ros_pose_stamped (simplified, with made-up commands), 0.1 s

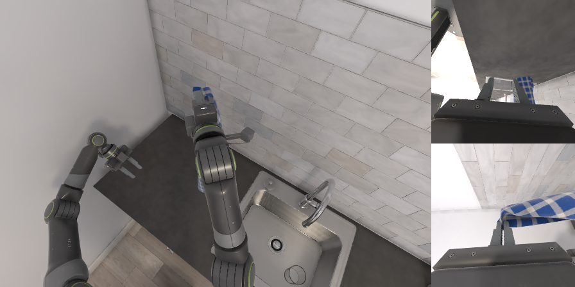R 645 225 863, 69 71 -10, -2 -11 -99, 4. L 516 488 349, 12 -70 -71, 99 17 0, 40. Camera 313 -25 1267, 49 28 -83, 56 -83 6
right_pose: {position: {x: 0.6448, y: 0.2248, z: 0.8634}, orientation: {x: -0.694, y: 0.256, z: -0.272, w: 0.615}}
right_gripper: {position: 0.0036}
left_pose: {position: {x: 0.5164, y: 0.4877, z: 0.3491}, orientation: {x: 0.594, y: 0.708, z: -0.248, w: 0.292}}
left_gripper: {position: 0.0403}

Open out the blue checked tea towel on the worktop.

right_pose: {position: {x: 0.6572, y: 0.2246, z: 0.8623}, orientation: {x: -0.693, y: 0.218, z: -0.341, w: 0.596}}
right_gripper: {position: 0.0056}
left_pose: {position: {x: 0.5164, y: 0.4875, z: 0.3493}, orientation: {x: 0.594, y: 0.708, z: -0.248, w: 0.291}}
